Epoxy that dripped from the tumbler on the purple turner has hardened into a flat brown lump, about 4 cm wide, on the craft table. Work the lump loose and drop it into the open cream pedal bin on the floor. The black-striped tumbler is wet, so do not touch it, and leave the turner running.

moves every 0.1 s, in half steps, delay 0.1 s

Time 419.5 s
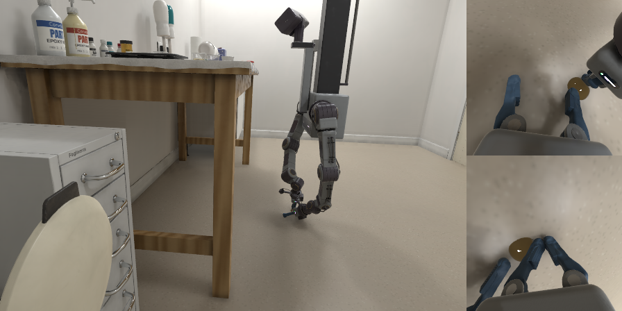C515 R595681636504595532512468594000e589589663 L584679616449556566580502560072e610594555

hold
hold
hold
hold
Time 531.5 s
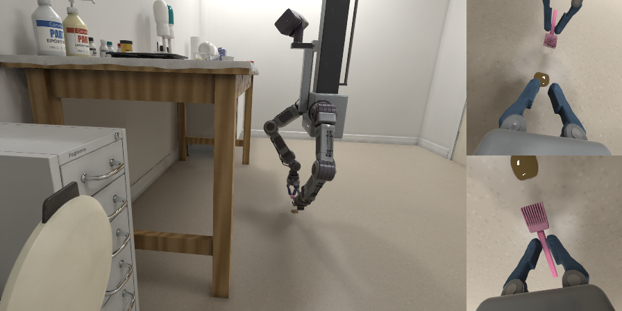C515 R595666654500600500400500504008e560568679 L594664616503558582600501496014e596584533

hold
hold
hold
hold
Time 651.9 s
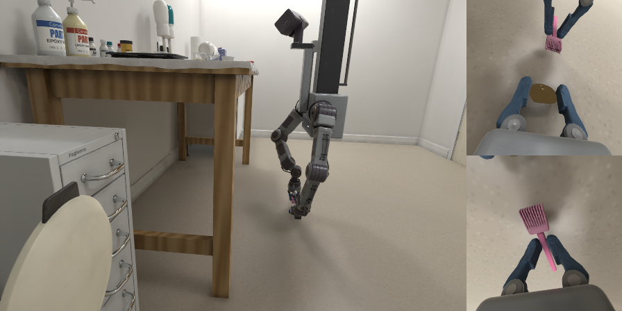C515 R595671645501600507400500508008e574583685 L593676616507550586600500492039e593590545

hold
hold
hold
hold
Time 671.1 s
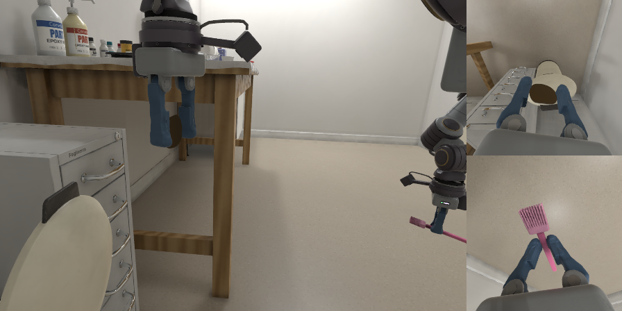C515 R626580406500600500556500583008e664497444 L478510336500600500460500408039e519411351

B499504498
B502507498
B506515497
B511525495
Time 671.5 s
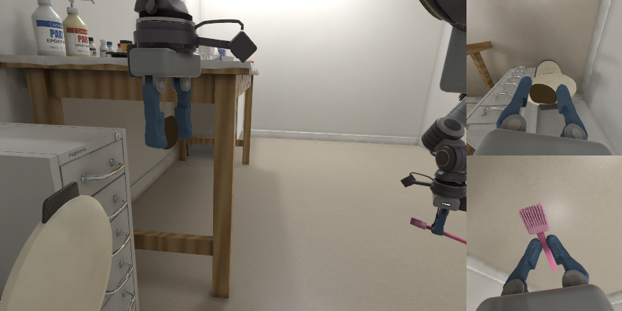C515 R625580405500600500557500582008e663496442 L477510336500600500459500409039e518411350

B515536492
B518545490
B521553489
B524558488
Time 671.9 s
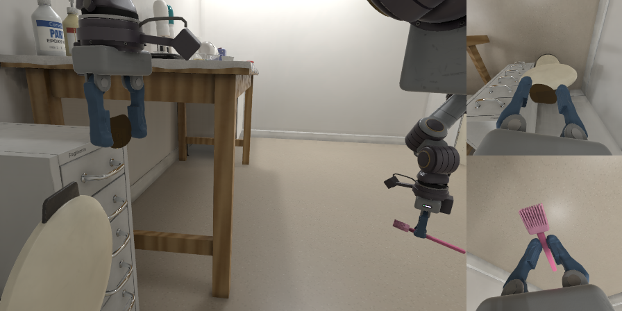C515 R609580401500600500559500581008e651496437 L460510335500600500457500410039e504411349

B526562486
B527564486
B527565486
B526564486
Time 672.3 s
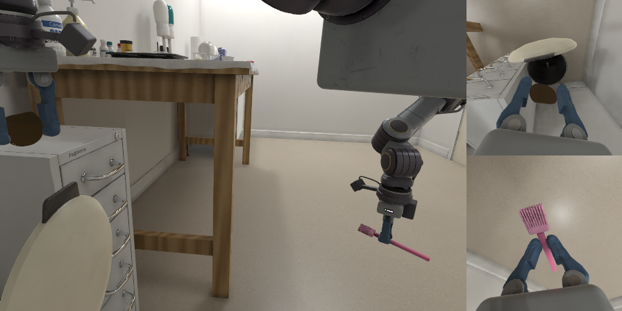C515 R584580394500600500562500579008e628496429 L432510334500600500454500411039e477411346

B525561486
B523556488
B521549490
B518541491
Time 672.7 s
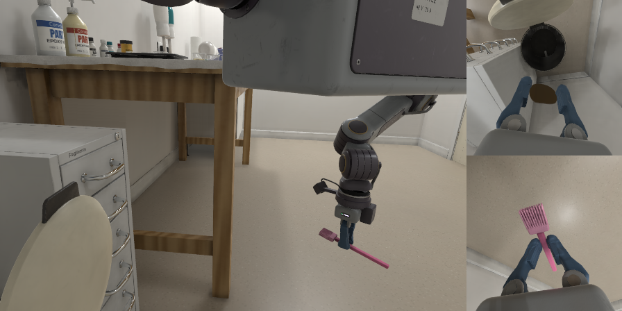C515 R559580389500600500565500576008e604497422 L405509334500600500450500413039e450411345

B514533492
B508521495
B502508497
hold
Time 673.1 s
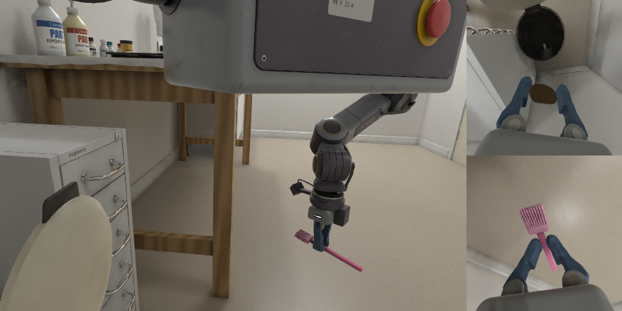C515 R546580386500600500566500575008e590497419 L391509335500600500449500414039e435411345

hold
hold
hold
hold
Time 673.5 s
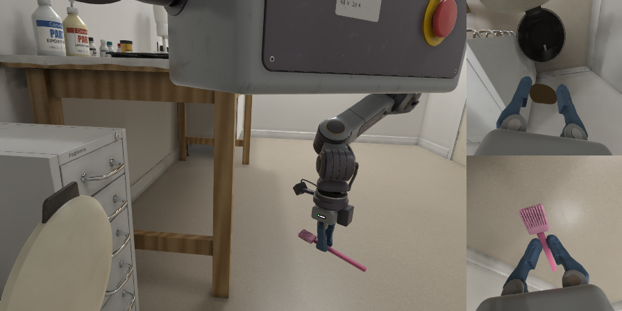C515 R548580387500600500566500575008e591496418 L393510335500600500449500414039e435411345

hold
hold
hold
hold
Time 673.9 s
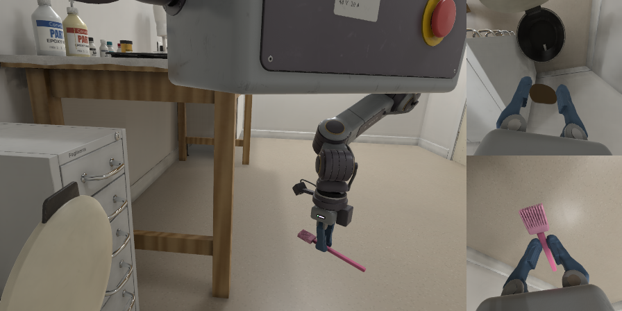C515 R548580386500600500566500575008e591497418 L393510335500600500449500414039e435411345

hold
hold
hold
hold
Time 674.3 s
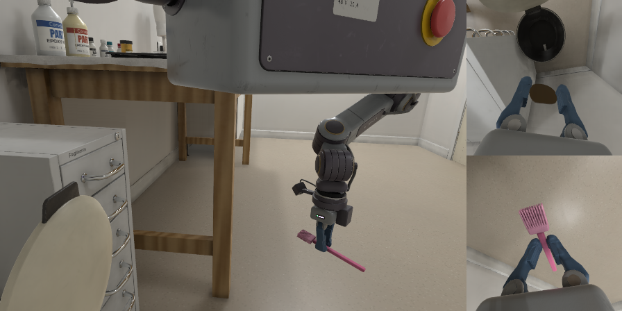C515 R548580386500600500566500575008e591497418 L393510335500600500449500414039e435411345

hold
hold
hold
hold
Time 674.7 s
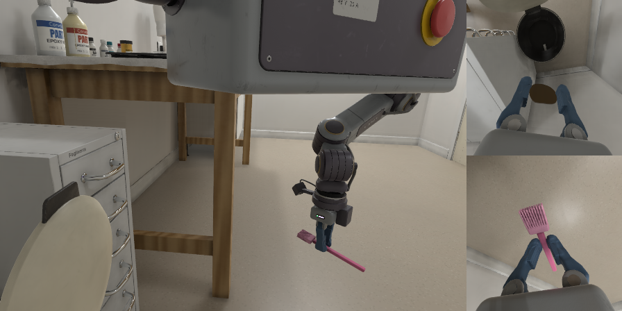C515 R548580386500600500566500575008e591497418 L393510335500600500449500414039e435411345

hold
hold
hold
hold
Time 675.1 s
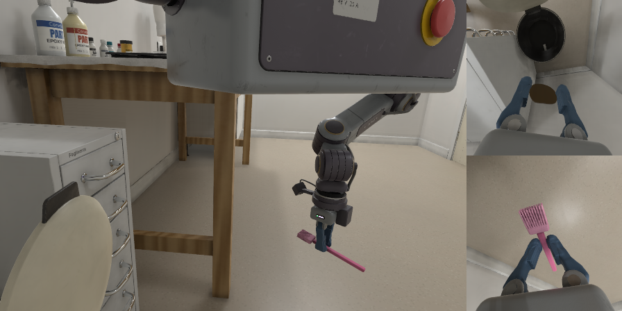C515 R548580386500600500566500575008e591497418 L393510335500600500449500414039e435411345

hold
hold
hold
hold
